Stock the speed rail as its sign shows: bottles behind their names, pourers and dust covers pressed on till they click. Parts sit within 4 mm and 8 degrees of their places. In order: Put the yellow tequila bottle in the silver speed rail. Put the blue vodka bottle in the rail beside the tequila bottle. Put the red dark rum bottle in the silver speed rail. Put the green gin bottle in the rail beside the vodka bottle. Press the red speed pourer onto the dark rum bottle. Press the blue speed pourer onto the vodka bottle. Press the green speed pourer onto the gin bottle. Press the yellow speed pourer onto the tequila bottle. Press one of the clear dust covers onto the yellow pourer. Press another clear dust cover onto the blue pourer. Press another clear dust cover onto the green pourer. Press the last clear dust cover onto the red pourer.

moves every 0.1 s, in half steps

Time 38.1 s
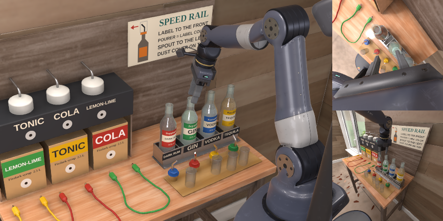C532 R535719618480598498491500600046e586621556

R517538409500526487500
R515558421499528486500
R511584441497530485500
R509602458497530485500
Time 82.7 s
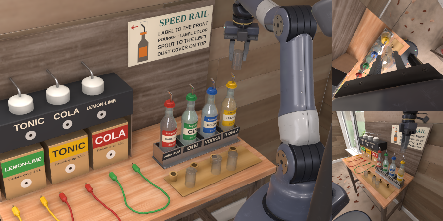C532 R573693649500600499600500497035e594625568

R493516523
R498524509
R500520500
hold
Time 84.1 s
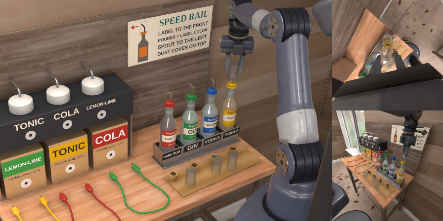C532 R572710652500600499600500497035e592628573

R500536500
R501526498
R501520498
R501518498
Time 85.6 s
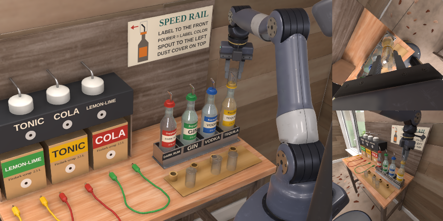C532 R572714652500600500600500496035e592629574

hold
hold
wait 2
R501496498502500501517
R501498498
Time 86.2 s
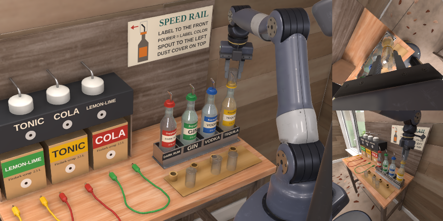C532 R572714652500600500600500497036e592629574

R501498498
hold
hold
hold
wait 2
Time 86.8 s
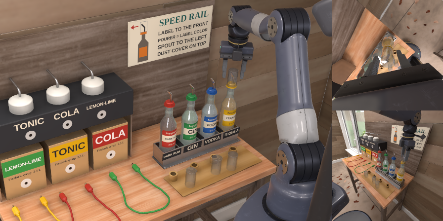C532 R572713652499600500600501497052e592629574

hold
R501486498
R501468498
R501450498
R501444496
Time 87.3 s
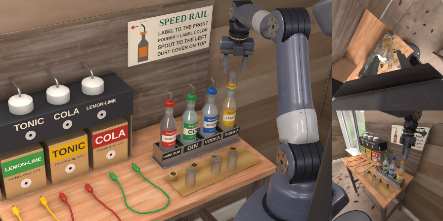C532 R572707652499600500600501497052e593628572

R500464484
R501494472
R501528453
R501554438
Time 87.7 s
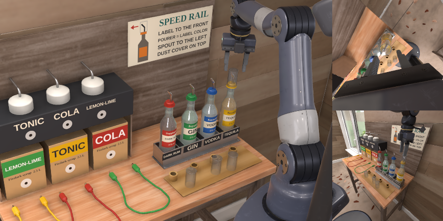C532 R572706647499600500600501496052e594625567

R500570426
R501576419
R502578418
R502578418
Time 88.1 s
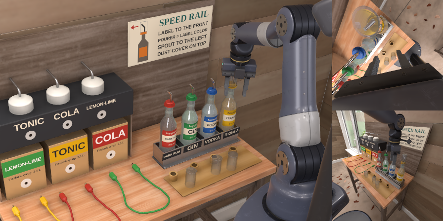C532 R573722630500600500600500496052e594621559

R502580415
R500578416
R501582419
R501584425
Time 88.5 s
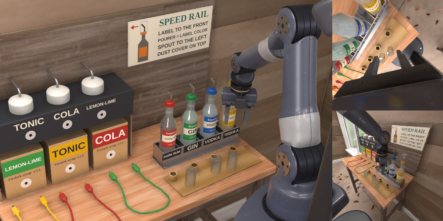C532 R573740611500600500600500496052e593620556

R500588442
R500586466
R500564484
R501538496
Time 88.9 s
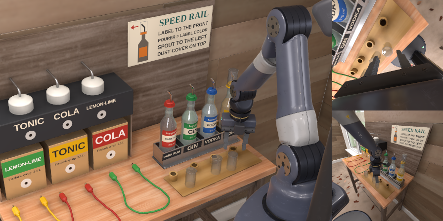C532 R573757603500600500600500496052e589624564

R500518500
hold
R500500500
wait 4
R500512500
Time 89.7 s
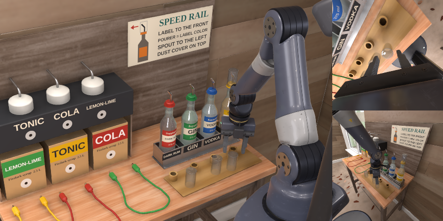C532 R573759603500600500600500496052e588625567

R502526501500500500496
R502538501
R500544500500500500494
R500536500
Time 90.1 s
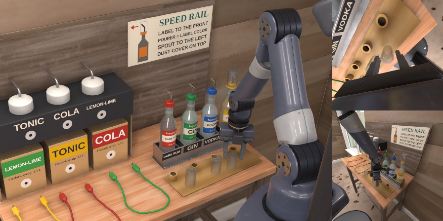C532 R573767603500600500600500496046e585630573

R500524500
R501512498
hold
hold
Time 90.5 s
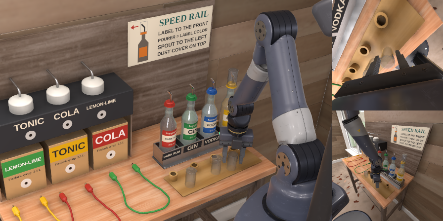C532 R573771603500600500600500496046e584632576

R500498500500500500483
hold
hold
hold
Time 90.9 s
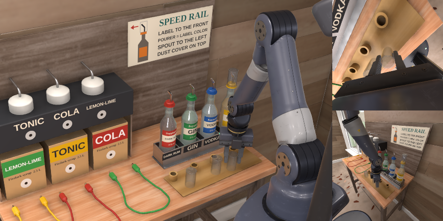C532 R573770603500600500600500496035e584632576

hold
R501500498500500500491
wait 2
R501484498
R501462498
R500432500
R500406500
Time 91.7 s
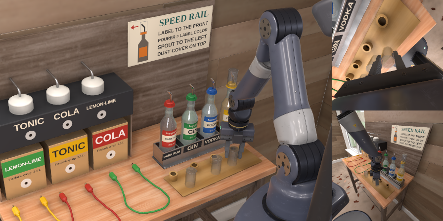C532 R573763603500600500600500496035e587627569

R500388503
R498380506
R495378512
R491380516
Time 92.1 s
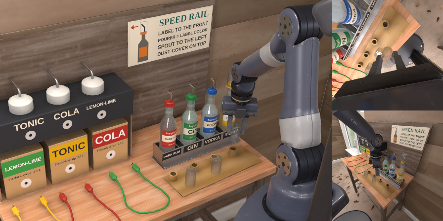C532 R573737604500600500600500496035e595618549

R488382526
R483386535
R474394549
R468402562
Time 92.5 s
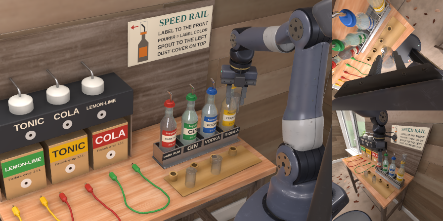C532 R568712612500600500600500497035e598616542

R459418578
R453434589
R453446592
R457456584
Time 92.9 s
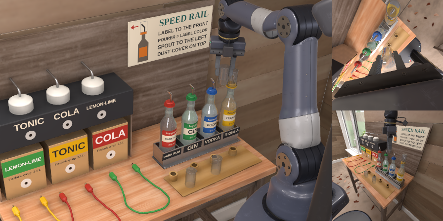C532 R559696630500600500600500497035e592619554

R467478564
R476498543
R489514522
R496522507
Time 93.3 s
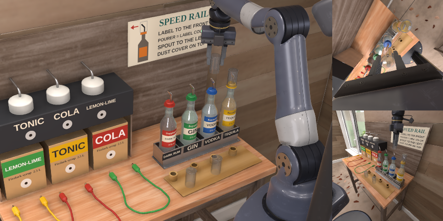C532 R553695640500600500600500497035e588624563

R502518501
R501508498
R501502498
hold
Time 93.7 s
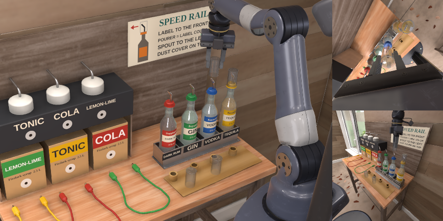C532 R553698640500600500600500497035e587624564

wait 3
R501516498
R503536497
R501552498
R503560500
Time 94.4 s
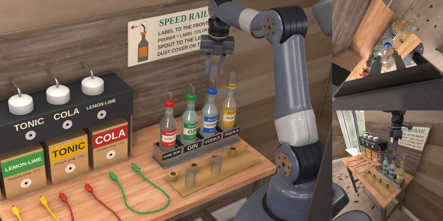C532 R553703640500600500600500497035e587625565

R501554498
R501538498
R500526500
R500522500
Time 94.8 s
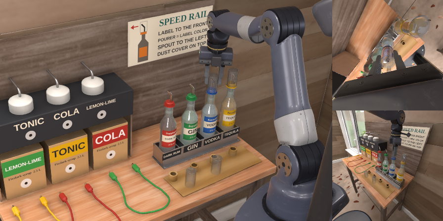C532 R553714640500600500600500497035e586626567

R501520498
R501526498
R500526500
hold
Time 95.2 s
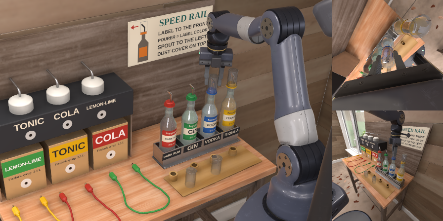C532 R553714640500600500600500497035e586626567

hold
R500518500
R500510500
R500500500
R501494498
R501492498
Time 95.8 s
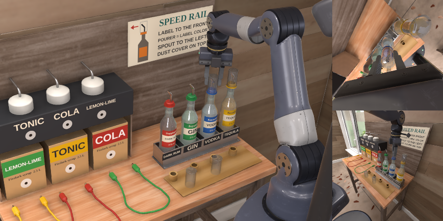C532 R553714640500600500600500497035e586626567

hold
hold
hold
hold
R501496498500500500517
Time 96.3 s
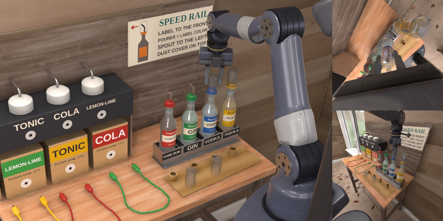C532 R553714640500600500600500496035e586626567

R501498498
hold
hold
hold
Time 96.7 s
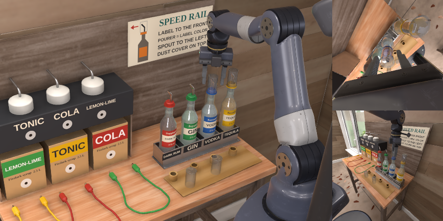C532 R553714640500600500600500496052e586626567

hold
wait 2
R501484498
R501464498
R501446498
